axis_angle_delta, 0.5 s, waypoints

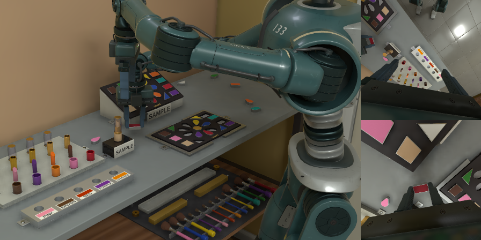R 504 -280 878, 0 1 -100, -96 -28 -1, 37. L 481 17 1125, 0 0 -100, 0 100 0, 110. Base. Camera 283 1395 1672, 4 -91 -42, -100 -6 3

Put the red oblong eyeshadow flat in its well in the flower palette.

right position: -18.8 -7.9 1.0; rotation: -0.02 -0.01 1.00 23.2; gripper: 3.4
left position: 0.0 0.0 0.0
base: 0.0 0.0 0.0
